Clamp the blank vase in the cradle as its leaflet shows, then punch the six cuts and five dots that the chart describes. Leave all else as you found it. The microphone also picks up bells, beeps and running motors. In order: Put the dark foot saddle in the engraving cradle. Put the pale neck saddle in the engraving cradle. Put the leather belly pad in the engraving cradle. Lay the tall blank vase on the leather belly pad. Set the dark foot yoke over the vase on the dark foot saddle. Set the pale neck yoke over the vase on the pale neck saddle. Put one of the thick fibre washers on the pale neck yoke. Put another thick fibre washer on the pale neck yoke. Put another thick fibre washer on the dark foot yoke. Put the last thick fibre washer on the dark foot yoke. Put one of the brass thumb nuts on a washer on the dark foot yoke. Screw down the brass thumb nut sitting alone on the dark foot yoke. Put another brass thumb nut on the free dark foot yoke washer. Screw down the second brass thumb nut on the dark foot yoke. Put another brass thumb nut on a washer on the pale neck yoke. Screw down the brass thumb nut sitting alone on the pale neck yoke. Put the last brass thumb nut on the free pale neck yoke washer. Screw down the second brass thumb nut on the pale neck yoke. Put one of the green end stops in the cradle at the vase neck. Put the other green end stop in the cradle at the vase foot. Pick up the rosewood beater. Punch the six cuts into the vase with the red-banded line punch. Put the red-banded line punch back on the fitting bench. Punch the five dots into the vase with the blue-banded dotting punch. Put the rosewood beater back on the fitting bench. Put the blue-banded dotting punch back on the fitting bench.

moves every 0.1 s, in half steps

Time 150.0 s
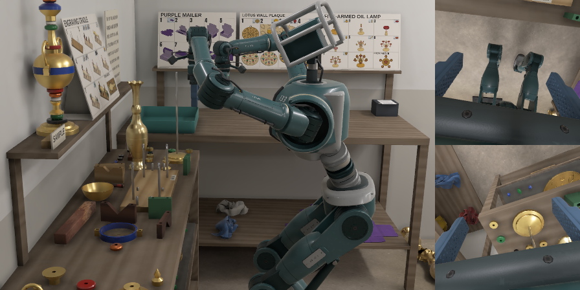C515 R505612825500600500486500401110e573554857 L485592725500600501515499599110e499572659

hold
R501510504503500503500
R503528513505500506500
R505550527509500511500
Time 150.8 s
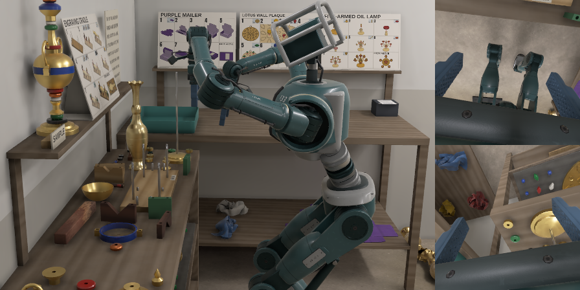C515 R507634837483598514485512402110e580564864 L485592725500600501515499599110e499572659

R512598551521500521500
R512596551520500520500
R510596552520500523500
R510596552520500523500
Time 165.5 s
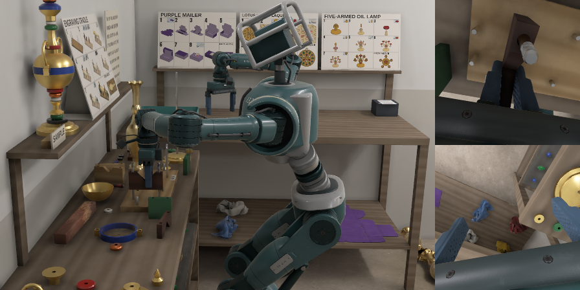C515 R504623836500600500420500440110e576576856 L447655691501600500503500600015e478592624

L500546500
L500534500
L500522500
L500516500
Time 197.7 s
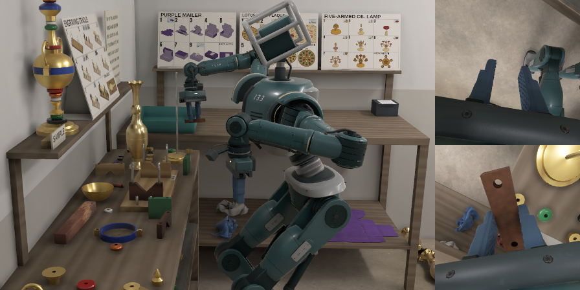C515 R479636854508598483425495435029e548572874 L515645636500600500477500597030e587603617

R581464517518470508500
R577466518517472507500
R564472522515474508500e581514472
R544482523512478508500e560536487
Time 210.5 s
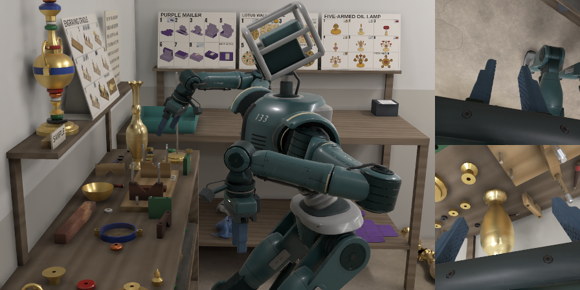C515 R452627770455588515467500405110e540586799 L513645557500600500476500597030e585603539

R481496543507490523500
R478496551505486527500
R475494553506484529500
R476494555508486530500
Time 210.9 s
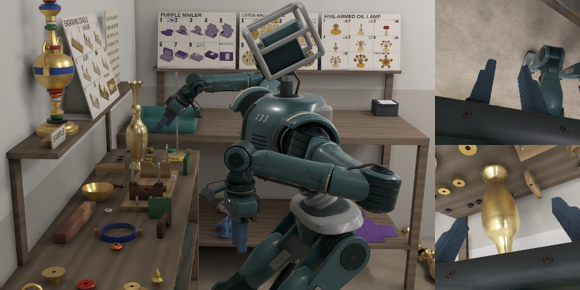C515 R447626781438577513477499403110e551585797 L513645557500600500476500597030e585603539

R475494553506486532500
R475494553506484532500e540524492
R476496552506484532500
R480508541506486532500
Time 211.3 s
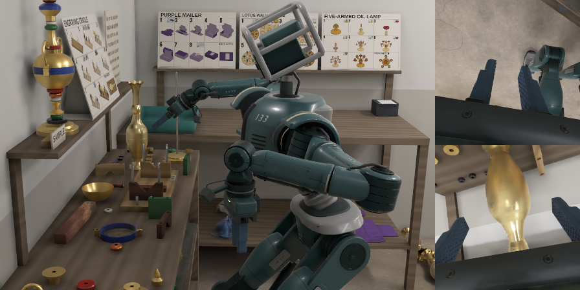C515 R442626792421561509488499401110e559589795 L513645557500600500476500597030e585603539

R487520527505488530500
R492528512505488527500
R497528503503490521500e510514497
R500524497500494516500e503504497
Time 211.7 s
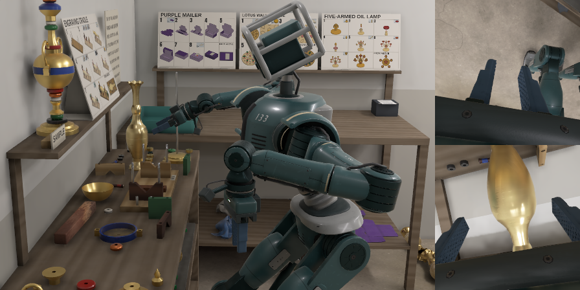C515 R440631794411545503496500400110e563593794 L513645557500600500476500597030e585603539

R500516497501496510500e502500499
R500510497e500500500
Re503500500
hold
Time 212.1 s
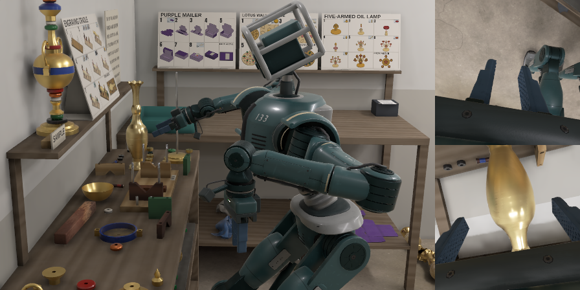C515 R440633794409542503497500400110e563593794 L513645557500600500476500597030e585603539

hold
R483506502
R463516500
R442526500498498501500
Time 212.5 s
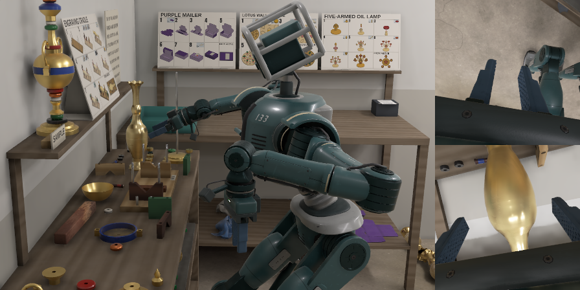C515 R435635794409542502498500400110e560596796 L513645557500600500476500597030e585603539

R432530501
R431532499e433544518
R439528500
R452520499
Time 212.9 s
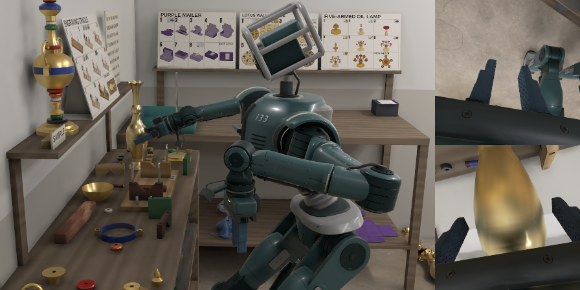C515 R422641794409542501498500400110e546604800 L513645557500600500476500597030e585603539

R465516499
R473512499
R477510501
R487506500
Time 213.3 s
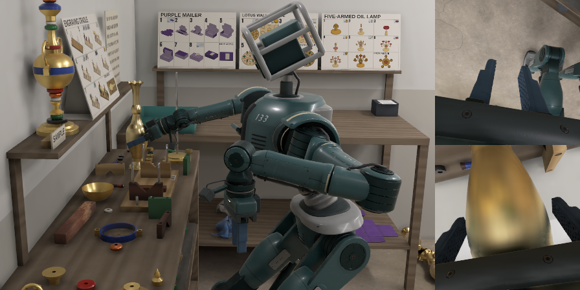C515 R416644793409542502498500400110e540605800 L513645557500600500476500597030e585603539

R496502501
hold
R500500500500500500460
R500500500500500500460
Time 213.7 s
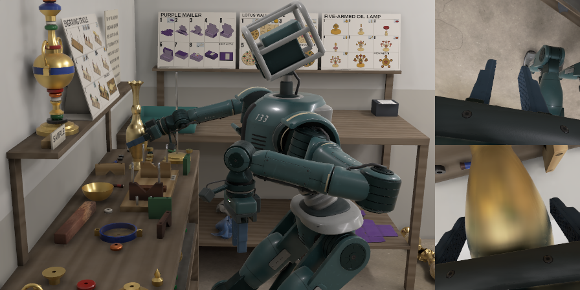C515 R416644793409542502498500400100e539605800 L513645557500600500476500597030e585603539

R500500500500500500460
R500500500500500500460
R500500500500500500460
R500500500500500500490
R500500500500500500490
R500500500500500500490
hold
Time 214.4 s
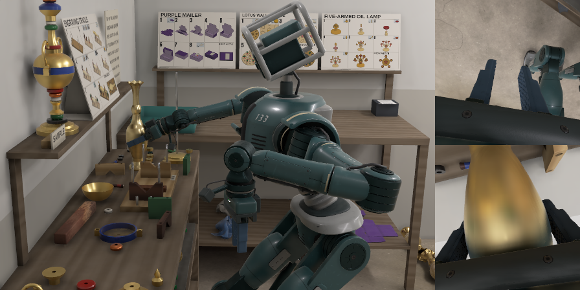C515 R416644793409542502498500400085e539605800 L513645557500600500476500597030e585603539

hold
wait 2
R500482500
R501464502
R504446499499502498500
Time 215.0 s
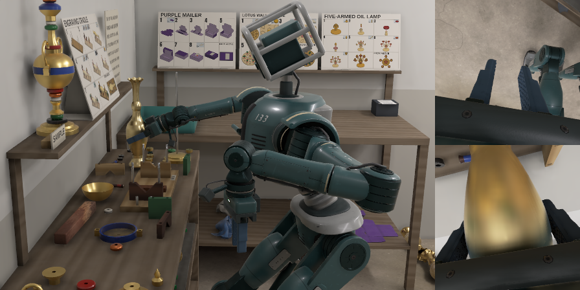C515 R416639794410543502498500400085e539604801 L513645557500600500476500597030e585603539

R513446500499506496500
R530456501497512490500e524496498
R547470502496516483500e534500497
R564478503495522478500e537498494
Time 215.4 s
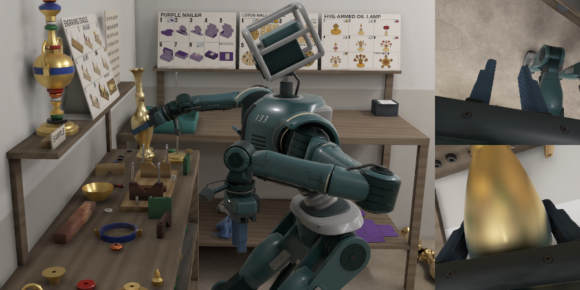C515 R423632794414551509489498401085e544602800 L513645557500600500476500597030e585604539

R571484502495524475500e534494494
R575486501493528474500e532496494
R574486500491528474500e524494498
R571486497491528474500e516494497
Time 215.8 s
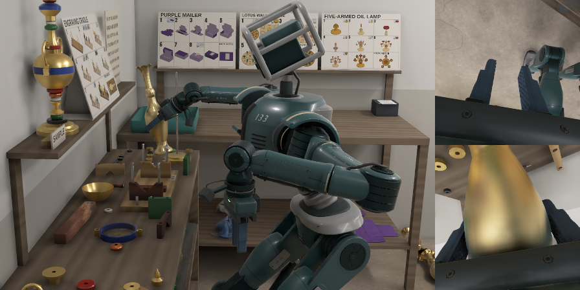C515 R439629794428567521469496405085e551601799 L513645557500600500476500597030e585603539

R566490491491526474500
R559490483489526475500
R554492474489528475500
R547492465486528475500
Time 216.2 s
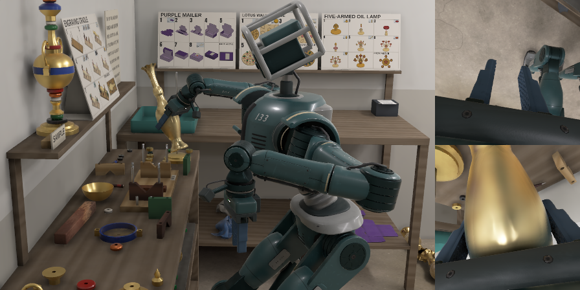C515 R451627790446580527451497413085e551599799 L513645557500600500476500597030e585603539

R537494457485528476500
R529496451485526476500
R524500442483526477500
R516500433482528479500e426504509
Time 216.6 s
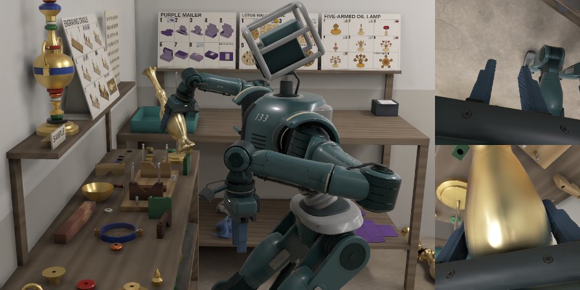C515 R457627779465590525435496425085e542597800 L513645557500600500476500597030e585603539

R511500427482528479500
R506500424480526480500
R506502421479526481500
R507502423479528481500
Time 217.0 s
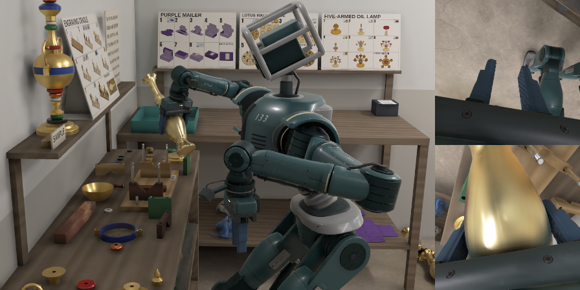C515 R459627764483597517421496439085e525598801 L513645557500600500476500597030e585603539

R507500423478528484500
R506498421477526486500
R505498420477526486500
R503498421475526487500
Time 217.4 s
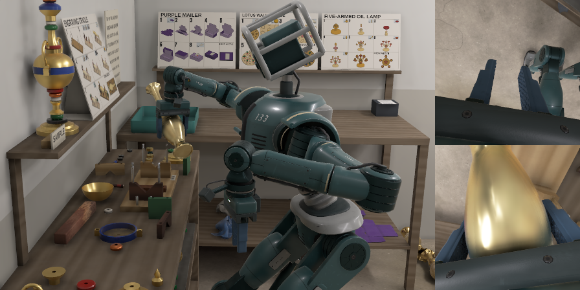C515 R460627747496600503410497457085e512598798 L513645557500600500476500597030e585603539

R503498421475526490500
R505498420474526491500
R505498420472526492500
R503496421472526492500
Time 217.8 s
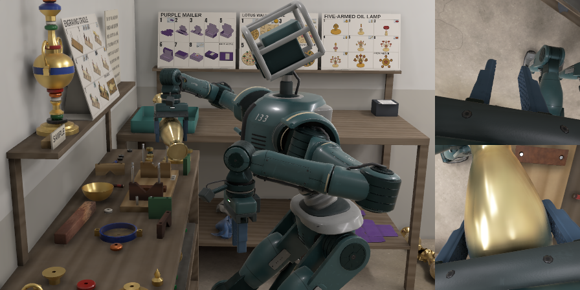C515 R461627731501599484403497475085e504599796 L513645557500600500476500597030e585603539

R503496421472526495500
R500496421472526495500
R501496425474524494500
R499494432476522494500
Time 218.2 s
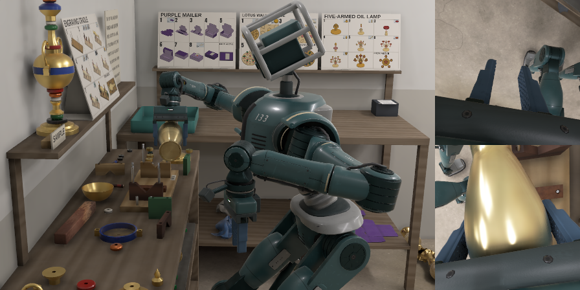C515 R462627715501594466400499494085e499600794 L513645557500600500476500597030e585603539

R500494445480518496500
R501496462485512497500
R500498476490508498500
R499498490
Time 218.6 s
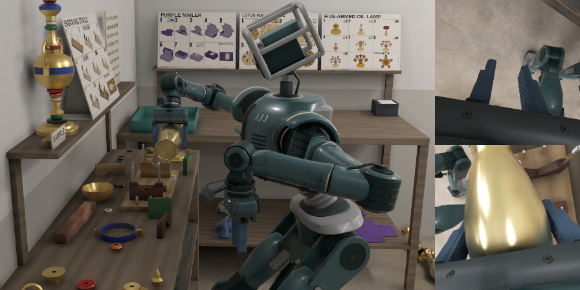C515 R462627707500591458400501503085e497601793 L513645557500600500476500597030e585603539

hold
R500498500498500501500
hold
hold
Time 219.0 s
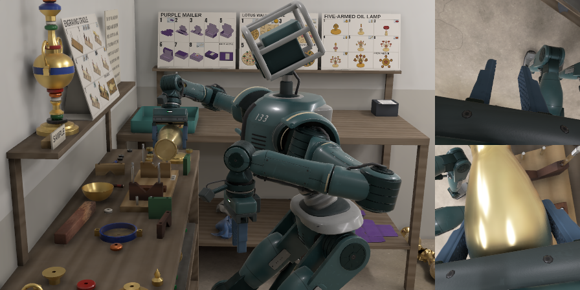C515 R461627707499590457400500503085e497601793 L513645557500600500476500597030e585603539

R480500501e490494495 Le499500498
R457502502
R434508504501500502500
R426518503
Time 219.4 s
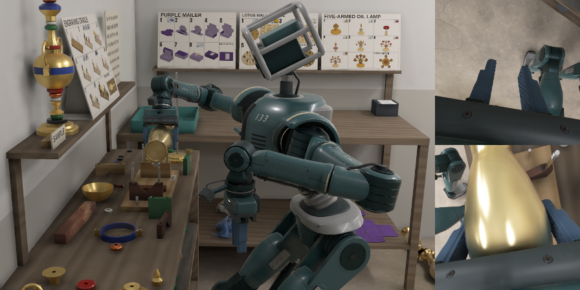C515 R452628708499591458400500503085e494601791 L513645557500600500476500597030e585603539

R439538503
R463556503
R484570503
R496572501
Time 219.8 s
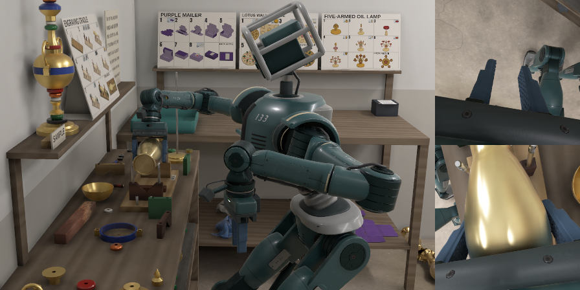C515 R444641708499591458400500503085e491604789 L513645557500600500476500597030e585603539

R500572500
R501566502
R501552502
R501536502
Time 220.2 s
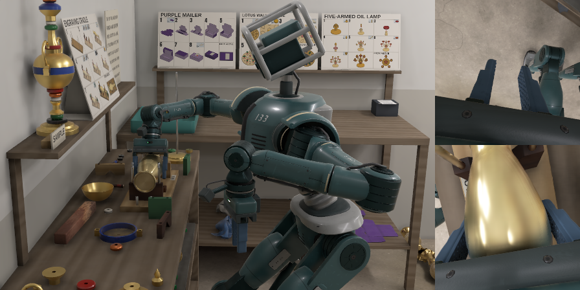C515 R444654708499591458400500503085e492607790 L513645557500600500476500597030e585603539

R500524500
R500518500
R502514499
R503510500
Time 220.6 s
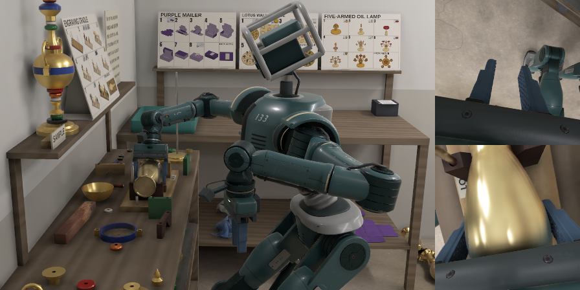C515 R444658708498591458400500503085e492608790 L513645557500600500476500597030e585603539

R503506500
R503504500
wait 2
R503506500
R503508500
R503510500
R503498500
hold
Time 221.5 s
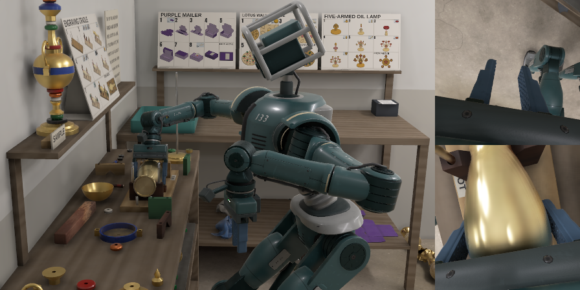C515 R444658708499591458400500502085e492608790 L513645557500600500476500597030e585603539

hold
hold
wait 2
R502500499500500500521
hold
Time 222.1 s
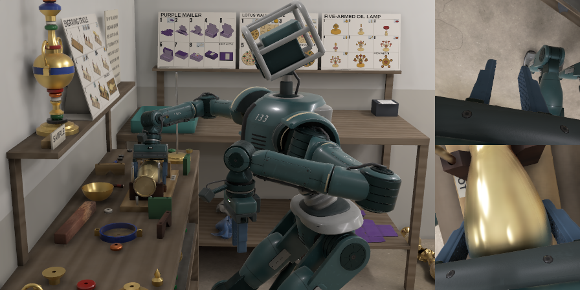C515 R444658708498591458400500503086e492608790 L513645557500600500476500597030e585603539

hold
hold
hold
hold
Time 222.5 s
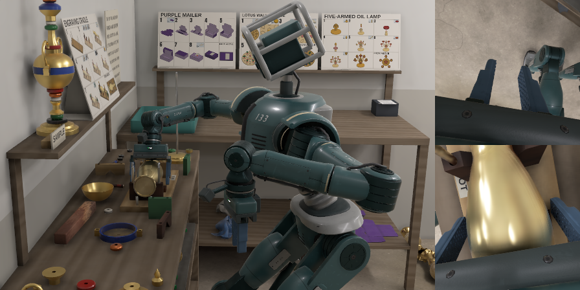C515 R444658708499591458400500503106e492608790 L513645557500600500476500597030e585603539

R500492500
R500472500
R500446500
R500422500
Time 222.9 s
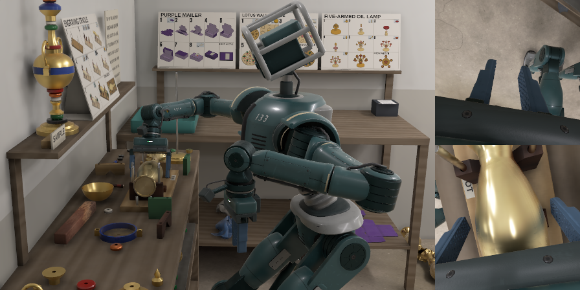C515 R444650708498591458400500503106e492607790 L513645557500600500476500597030e585603539

R500408494502500499460
R501398486502500499460
R505408466507502499460
R515430434511502498460
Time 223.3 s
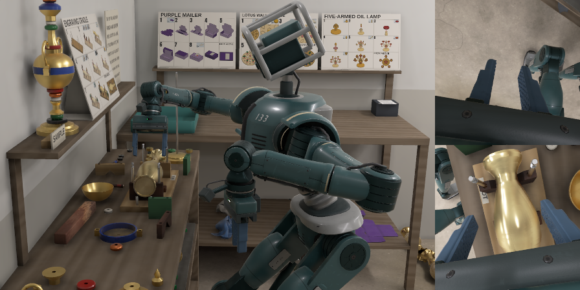C515 R446631703499592461400500504079e487604786 L513645557500600500476500597030e585603539

R520456406516504500460e413482427
R522476394517506498460e410478411
R525492394517506498500e418478402 Le500496500
R523512395517504498500e428484398
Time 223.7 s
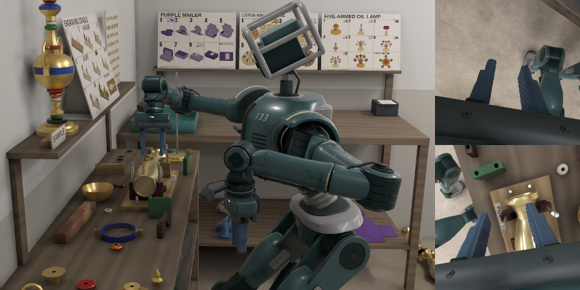C515 R450627682498596472400500507043e469600768 L513645557500600500476500597030e585602539

R522526397516504500500
R523536398516504500500
R524540400516506500500
R524542400516506497500
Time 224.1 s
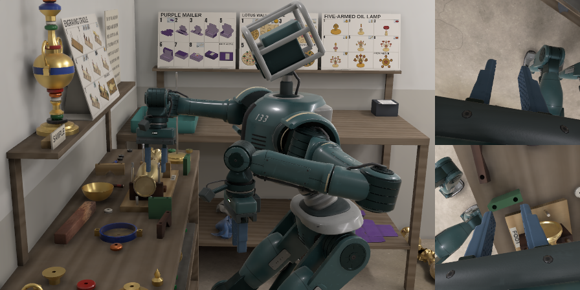C515 R455634660498599485401500511034e458598745 L513645557500600500476500597030e585603539

R524542400516504497500
R523542401514504498500
R521540408514504498500
R519534421513504500500
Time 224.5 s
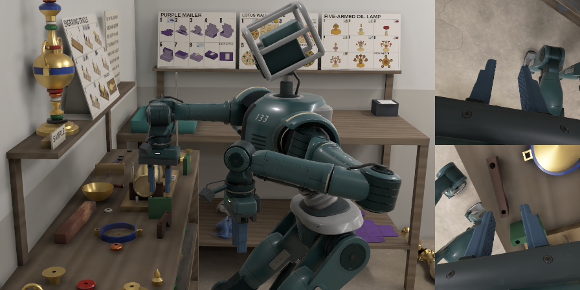C515 R460643641500600496401501514034e455599720 L513645557500600500476500597030e585603539

R515528437510504499500
R509518458504502499500
R505510475
R502504490500500500500
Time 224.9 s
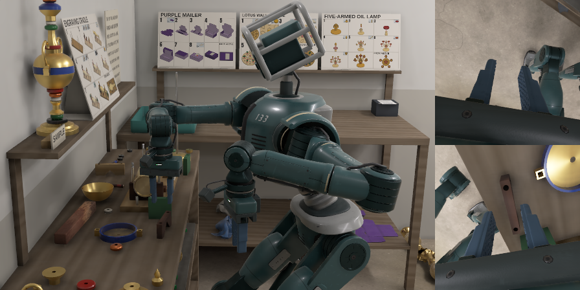C515 R462646633501600500401501516034e456599707 L513645557500600500476500597030e585603539

hold
R500500500
hold
R501506504
R502518514
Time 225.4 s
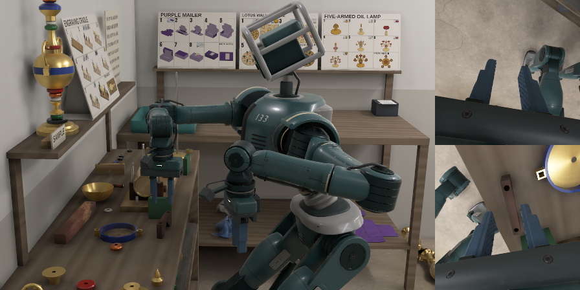C515 R462647633500600500401500516034e456600707 L513645557500600500476500597030e585603539

R502532524500502500500
R504542529
R502548527500502500500
R500550516
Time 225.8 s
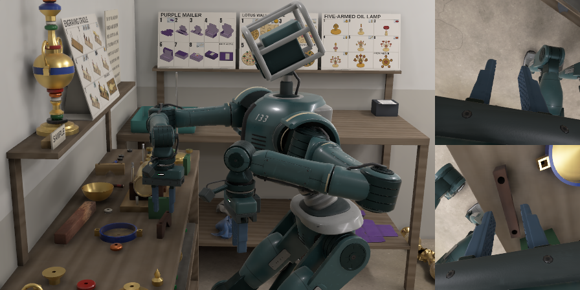C515 R463656638500600500401500517034e455604713 L513645557500600500476500597030e585603539

R501546507
R501536502
R500524500
hold
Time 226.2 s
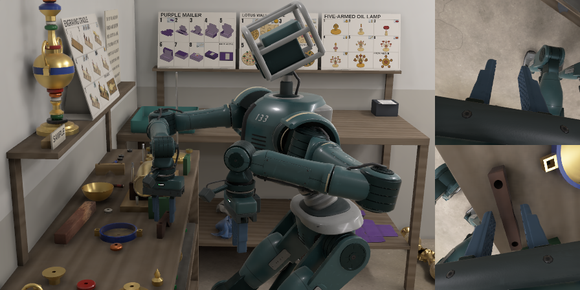C515 R463663639500600500401500517034e455608714 L513645557500600500476500597030e585603539

hold
R500500500498500501466
hold
hold
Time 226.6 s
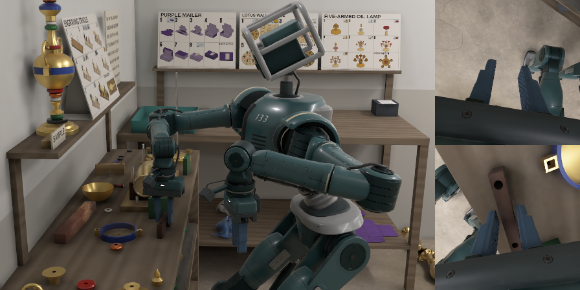C515 R463663639500600499401500517020e455608714 L513645557500600500476500597030e585603539

hold
hold
hold
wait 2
R500480500
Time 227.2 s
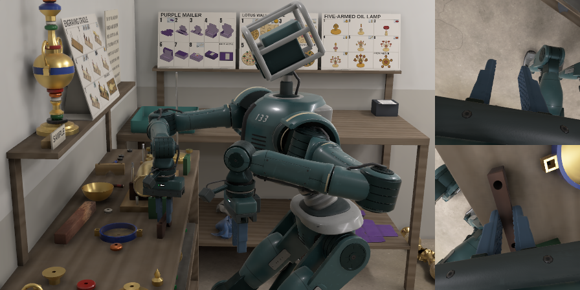C515 R463663639500600500401500517015e455608714 L513645557500600500476500597030e585603539

R502462499503500500500
R503446500
R500442503
R499432511500508500500
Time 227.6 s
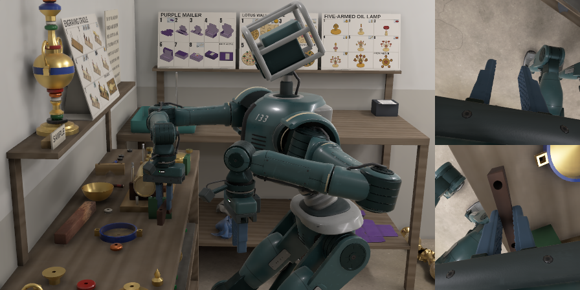C515 R463651639500600501402500518015e455603713 L513645557500600500476500597030e585603539

R500432521500518500500
R500442534500528500500
R501462541500534500500
R497470545500538500500
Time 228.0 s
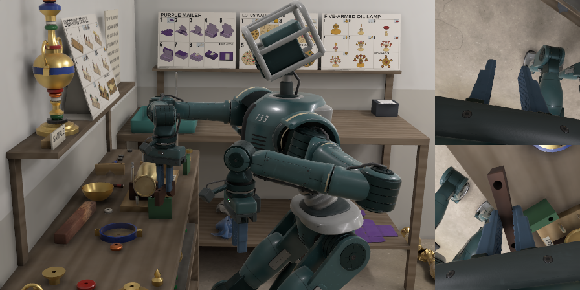C515 R463641646499600500407499538015e455597719 L513645557500600500476500597030e585603539

R494470542502538499500
R491468542502538499500
R488466542500538500500
R487466540500536500500e506468540
